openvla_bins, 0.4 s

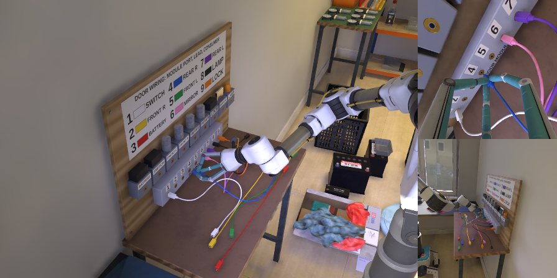R -37 124 1455, -71 31 63, 56 79 24, 5, tips 0 -3 196, 10 5 199, -11 3 199. Base. Camera 1025, 0 -82 -58

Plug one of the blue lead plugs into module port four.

119 125 132 130 127 128 26 128 128 128 127 129 128 129 129 128 128 128 128
